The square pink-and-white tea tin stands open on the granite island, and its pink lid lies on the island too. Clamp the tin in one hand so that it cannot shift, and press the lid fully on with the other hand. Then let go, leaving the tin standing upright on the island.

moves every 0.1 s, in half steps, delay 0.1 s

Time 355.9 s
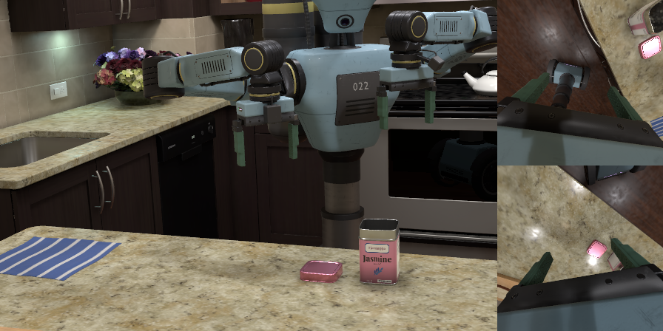C513 R504592654500600500592500540110e447550700 L583582681500600500408500460110e638534732

hold
R500506500 L500506500
R500518500e500518500 L500518500e500518500
R500534500e500536500 L500534500e500534500
R500546500e500544500 L500546500e502544500
R500550500e498542500 L500550500e502544500
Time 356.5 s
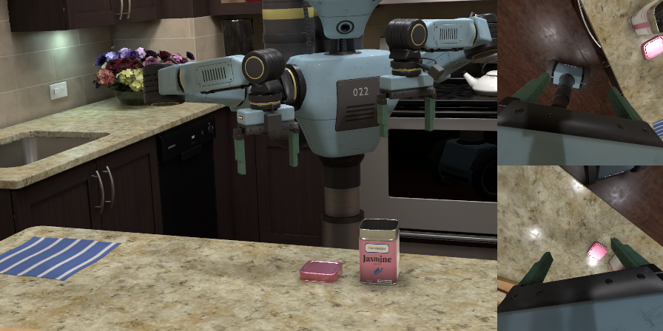C513 R504599654500600501592500540110e447556700 L582589681500600500408500460110e638540732

R500546500e498540500 L500546500e502542500
R500536500e500538500 L500536500e500538500
R500534500e500538500 L500534500e500536500
R500534500e500536500 L500534500e500536500
R500528500e500532500 L500528500e498532502
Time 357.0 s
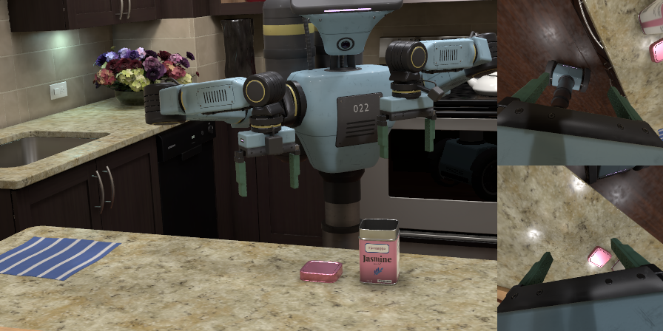C513 R504611654500600500592500540110e447567700 L583601682500600500408500460110e639551732

R500514500e502522500 L500514500e496520503
hold
hold
L500502500
hold
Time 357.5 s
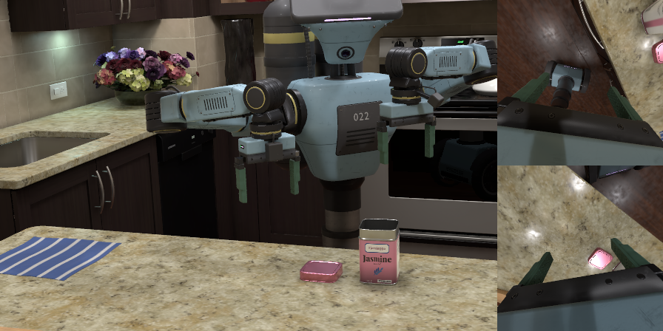C513 R504612654500600500591500540110e447570700 L583602681500600500408500460110e638554732

hold
R502502498500504500500
R503502495500512500500 L500502498498502500500
R509504491502522498500 L499504494496502501500
R512506488502530498500 L497506492496502499500
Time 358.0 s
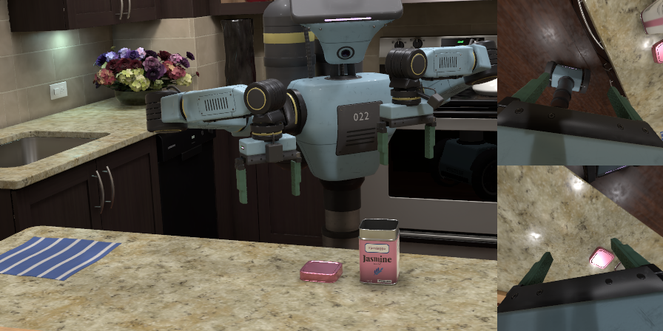C513 R505612653501600501596499529110e448570699 L582603681500600498408499461110e638554732

R514506486502534498500 L494506489494504499500
R514504486504536497500 L494508487492506499500
R516506485504538497500 L494510485490506500500
R516506485502538498500 L491512483488506500500
R514506484502536498500 L491514479486508500500
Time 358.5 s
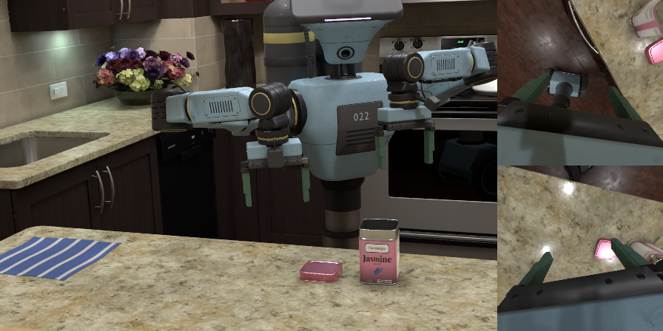C513 R509614649503600503600497494110e452569696 L580605677500599489406497467110e638555731

R514506484502536498500 L489514477484510498500
R516508485502538498500 L488516474482510499500
R516508485502538498500e515492490 L488518472480512499500
R516506483502538498500e513490492 L487520470480514499500
R514506484503538495500 L485520466478514499500
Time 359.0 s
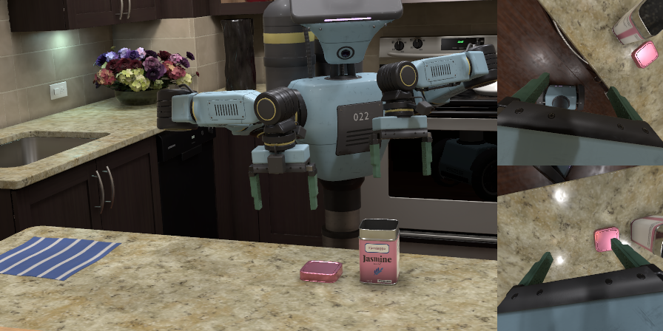C513 R513615645506600503592496461110e456567693 L577610670500596473403493477110e637557731

R514508486503536495500 L482522462476514500500
R514508484502536498500 L482524460473514498500
R514508484502538498500 L482524458471516498500
R514510486502538498500 L480524459469518499500
R514510486502538498500 L477526457467518499500
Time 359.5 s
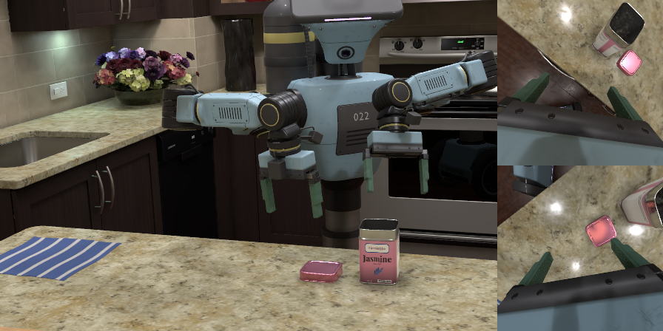C513 R517618640510599503572495431110e459568691 L572616659495586450401491494110e637561729

R514508484502538498500 L477526457467518499500
R514508484504536497500 L480524459471518498500
R514510486504536497500 L480522461473518498500
R514512486502538498500e511494494 L482520464473516498500
R514512486502538498500 L485520466476514500500
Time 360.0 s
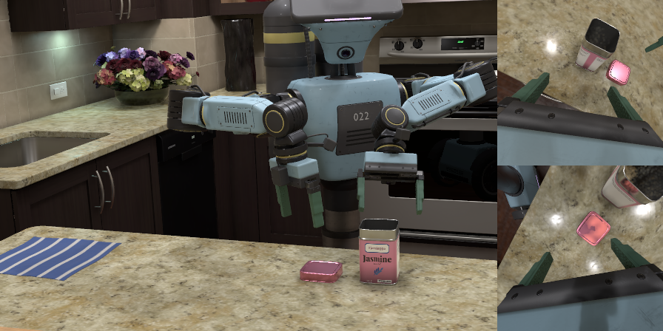C513 R521621636512599502543496410110e462567689 L566623647486570430401494514110e635567727

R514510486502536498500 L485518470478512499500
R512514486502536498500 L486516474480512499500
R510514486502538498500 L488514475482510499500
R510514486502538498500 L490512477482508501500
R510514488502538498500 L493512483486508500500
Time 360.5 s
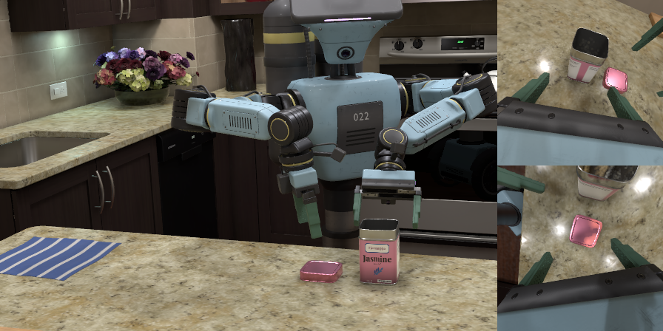C513 R524624632514599499508498400110e465568687 L563627640479556420403499525110e634575725

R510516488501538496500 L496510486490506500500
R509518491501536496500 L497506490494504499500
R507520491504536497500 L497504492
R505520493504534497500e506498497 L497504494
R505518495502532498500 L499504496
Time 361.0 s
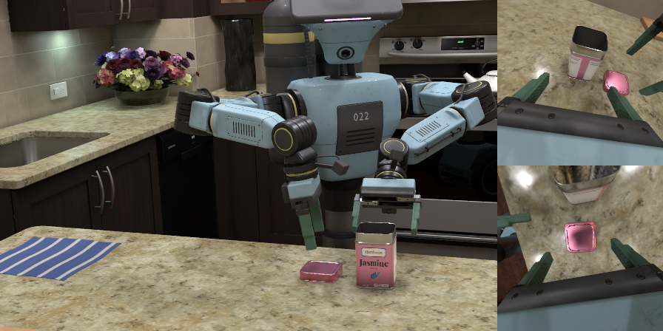C513 R526629630516599496473500404110e467569686 L562629637476552418404501528110e633578725

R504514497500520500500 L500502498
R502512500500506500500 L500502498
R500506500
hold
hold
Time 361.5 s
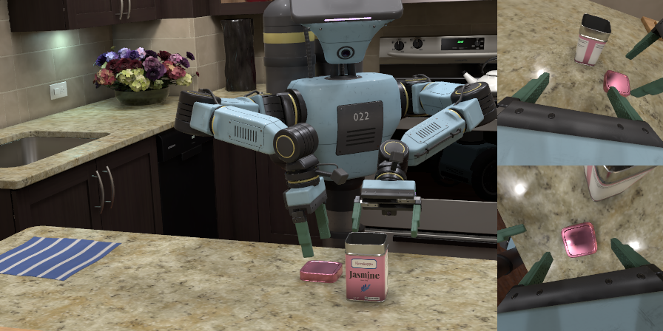C513 R527632629516599495464501407110e467569685 L562629637476552418404501528110e633579725

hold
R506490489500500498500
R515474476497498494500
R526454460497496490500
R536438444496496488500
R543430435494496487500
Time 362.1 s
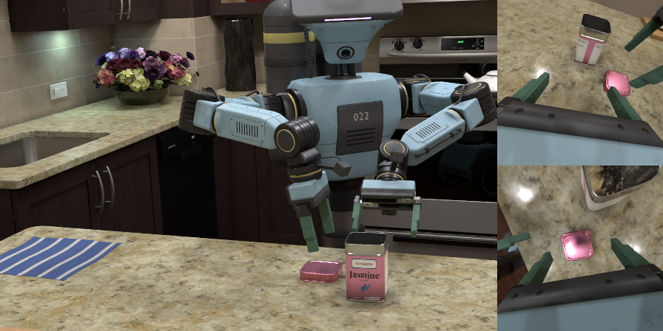C513 R532622621522597493466501406110e474567683 L562629637476552418404501528110e633579725

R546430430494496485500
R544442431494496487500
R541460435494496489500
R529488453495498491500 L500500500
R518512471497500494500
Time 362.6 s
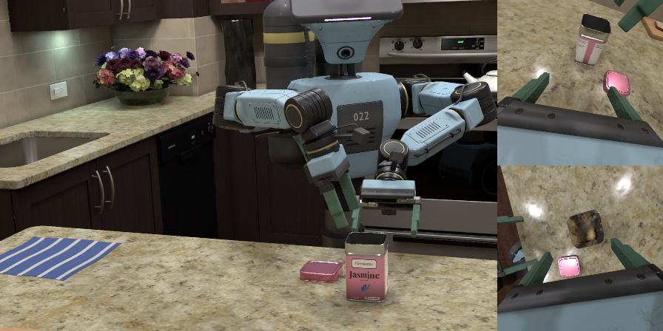C513 R543609605534594490470501405110e494567677 L562629637476552418404501528110e633579725

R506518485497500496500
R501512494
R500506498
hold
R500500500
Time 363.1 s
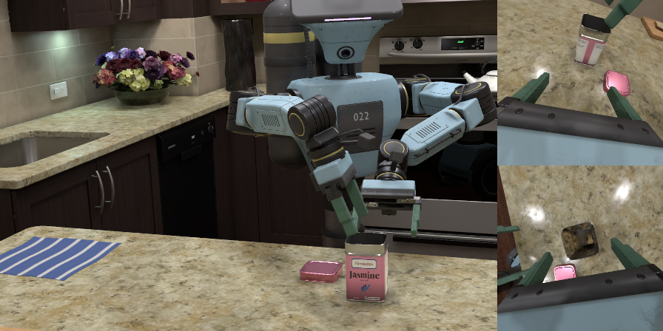C513 R545612602536593489470500405110e496569676 L562629637476552418404501528110e633578725

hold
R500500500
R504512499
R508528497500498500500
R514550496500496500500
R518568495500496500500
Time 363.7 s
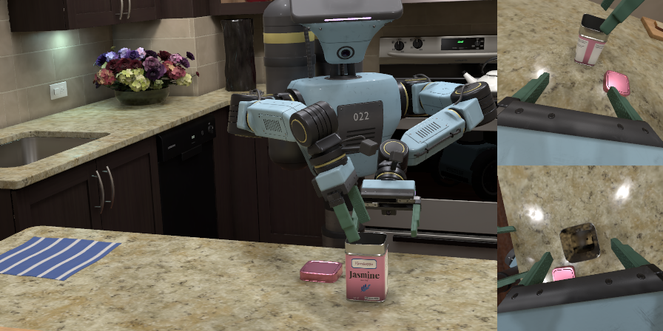C513 R547621601536593489472500404110e497572676 L562629637476552418404501528110e633579725

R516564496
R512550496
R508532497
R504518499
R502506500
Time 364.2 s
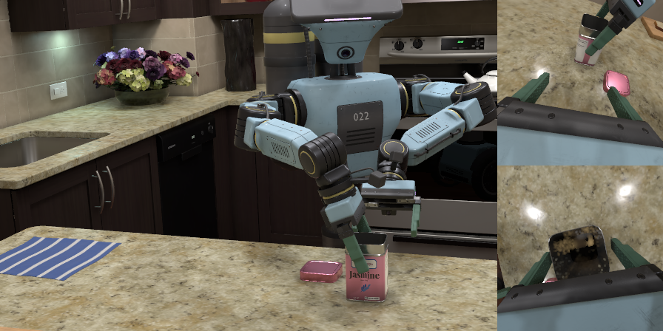C513 R549631600536593490472500404110e500578675 L562629637476552418404501528110e633579725

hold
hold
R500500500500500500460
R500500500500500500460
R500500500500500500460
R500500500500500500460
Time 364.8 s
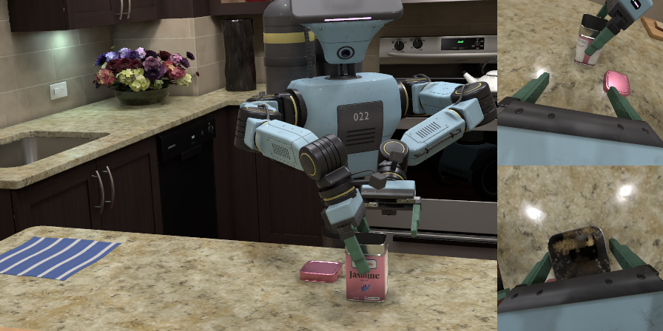C513 R549631600536593489472500404089e500578675 L562629637476552418404501528110e633579725

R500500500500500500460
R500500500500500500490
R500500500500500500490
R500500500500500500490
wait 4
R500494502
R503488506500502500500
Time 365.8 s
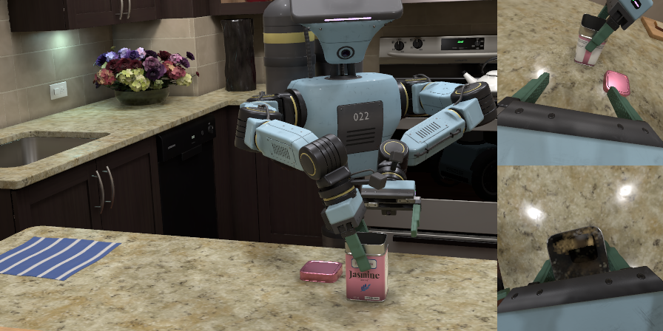C513 R549631600536593490472500404073e500578675 L562629637476552418404501528110e633579725

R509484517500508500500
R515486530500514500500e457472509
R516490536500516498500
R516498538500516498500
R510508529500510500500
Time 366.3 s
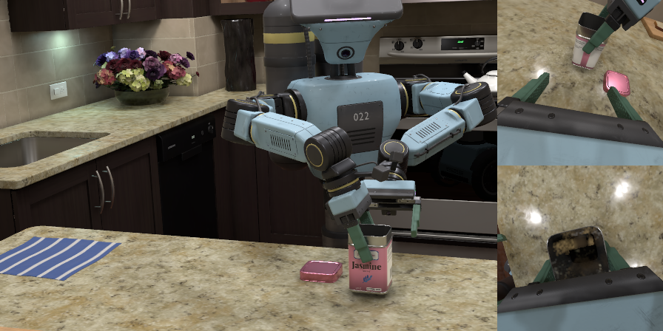C513 R553628608535593485461500408073e490572677 L562629637476552418404501528110e633579725

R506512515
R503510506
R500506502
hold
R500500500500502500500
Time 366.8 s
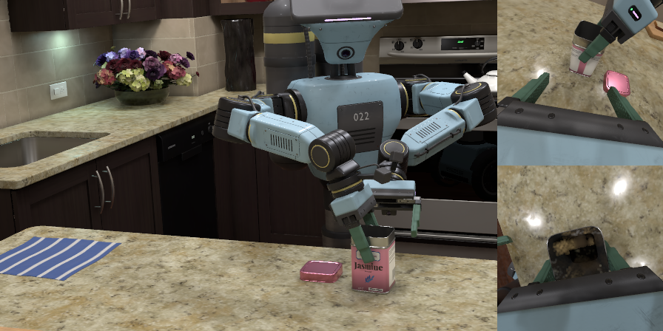C513 R554631610534593485459500409073e489573677 L562629637476552418404501528110e633579725

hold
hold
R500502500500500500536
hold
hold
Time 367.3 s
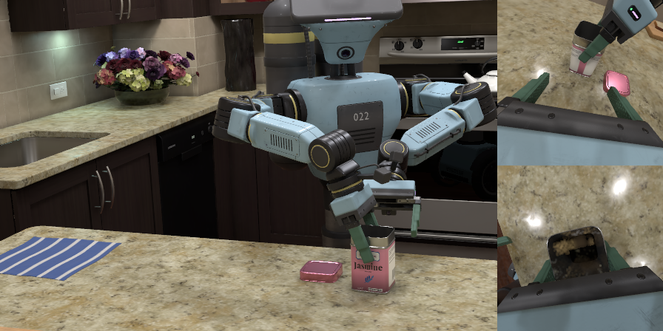C513 R553631610534593485459500409086e489573677 L562629637476552418404501528110e633579725

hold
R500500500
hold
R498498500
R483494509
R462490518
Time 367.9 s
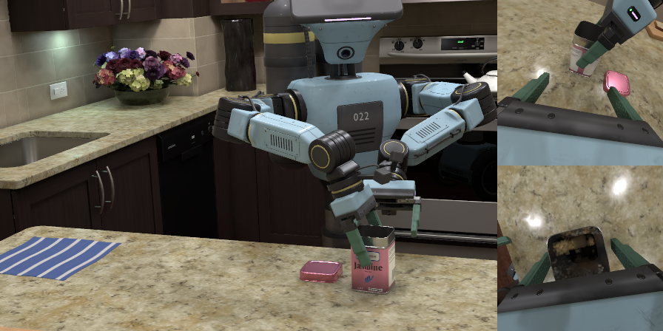C513 R553631611534593485459500409109e487572677 L562629637476552418404501528110e633579725

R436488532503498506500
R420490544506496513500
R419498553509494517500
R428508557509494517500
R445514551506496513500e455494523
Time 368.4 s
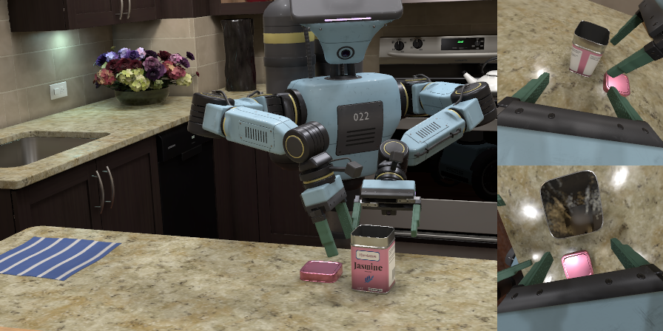C513 R534629622525596489462500408109e470570684 L562629637476552418404501528110e633579725

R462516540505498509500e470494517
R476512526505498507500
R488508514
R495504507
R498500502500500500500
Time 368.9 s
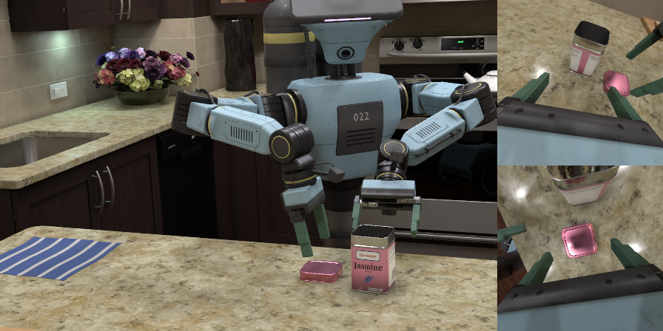C513 R526632630519598493463500407109e465569687 L562629637476552418404501528110e633579725

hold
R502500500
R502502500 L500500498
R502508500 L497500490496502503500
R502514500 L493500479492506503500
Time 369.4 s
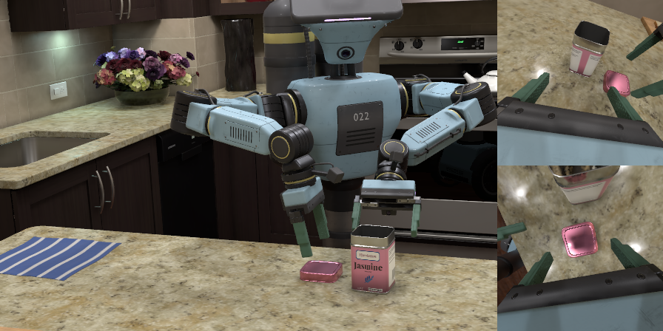C513 R527633630519598493463500407109e465570687 L561629636475551417404500529110e633579725

R502528500 L488498457485510506500
R504538499 L481498438477514508500
R506544499500498500500 L477502427477516508500
R506544499 L475504425479514507500
R504536499 L478510435
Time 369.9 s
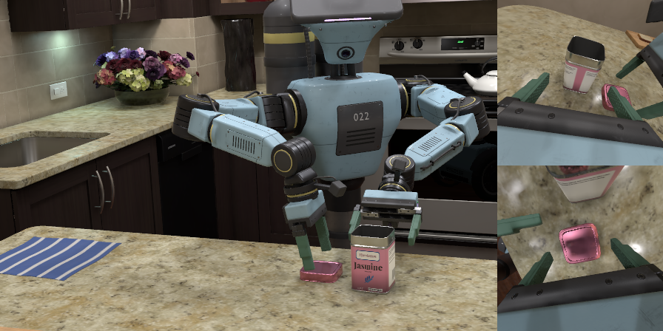C513 R528641630519598493464500407109e466573685 L557629621463536414408500539110e623591723

R504524499 L482514450496502501500e419526500
R502512500 L487508470e437518499
R502508500 L493504483e460508504
hold
hold
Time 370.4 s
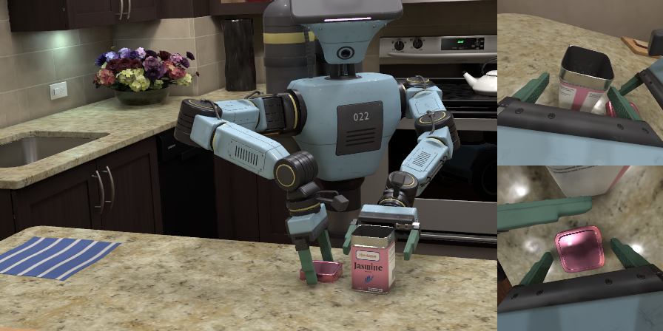C513 R529647629519598493464500407109e467575684 L553631612461532414409501541110e609595723

hold
R500500500498500500460 L500500500500500500460
R500500500500500500460 L500500500500500500460
R500500500500500500460 L500500500500500500460
R500500498500500500460 L500500498500500500460
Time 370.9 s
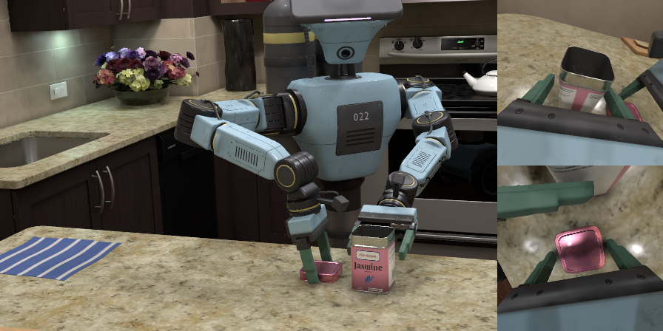C513 R529646629519598493464500407081e467575684 L553631612461532414409501541078e609595723

R500500498500500500460 L500500500500500500460
R500500500500500500490 L500500500500500500490
R500500500500500500490 L500500500500500500490
R500500500500500500490 L500500500500500500490
hold
hold
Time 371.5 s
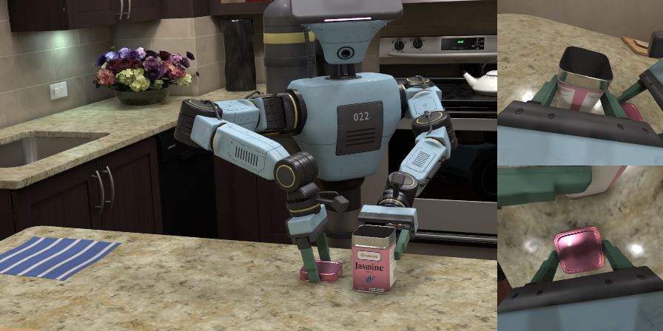C513 R529646629519598493464500407081e467575684 L553631612461532414409501541073e609595723

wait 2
R498482500
R498462500
R496438503500506500500
R496424503500512500500
R496432501500522500500
